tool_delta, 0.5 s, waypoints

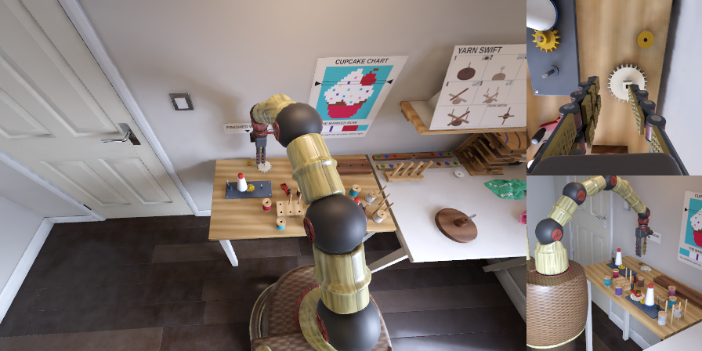R -13 847 704, -1 100 0, -12 0 99, 37. Base. Camera 977, 0 82 57, 100 0 0

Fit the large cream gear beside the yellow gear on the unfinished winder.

R476526562499500499500 B501501500
